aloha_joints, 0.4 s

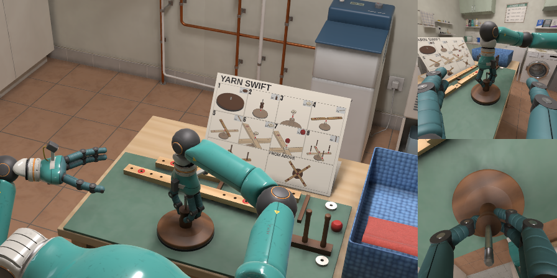R joints 109 23 -67 71 -94 95 6, 521 70 76, -1 1 -100, -43 -90 0, 19, tips 0 -18 145, 12 18 147, -12 17 146. L joints 28 37 40 121 -68 81 -126, 429 267 231, 43 -90 -7, -90 -43 0, 126, tips 0 75 145, 12 -74 147, -12 -74 147. Torso joints 415. Base. Camera -694 -413 1225, 78 27 -57, 34 -94 2
[0.494, 0.654, 0.693, 2.105, -1.187, 1.414, -2.194, 1.00, 0.000, 0.075, 0.145, 0.012, -0.074, 0.147, -0.012, -0.074, 0.147, 1.910, 0.394, -1.168, 1.236, -1.638, 1.666, 0.109, 0.15, 0.000, -0.018, 0.145, 0.012, 0.018, 0.147, -0.012, 0.017, 0.146, 0.415, 0.000, 0.000, 0.000]

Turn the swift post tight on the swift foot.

[0.493, 0.654, 0.692, 2.105, -1.187, 1.414, -2.194, 1.00, 0.000, 0.075, 0.145, 0.012, -0.074, 0.147, -0.012, -0.074, 0.147, 1.890, 0.384, -1.130, 1.233, -1.675, 1.696, 0.924, 0.03, 0.000, 0.011, 0.129, 0.012, -0.007, 0.136, -0.012, -0.006, 0.136, 0.415, 0.000, 0.000, 0.000]
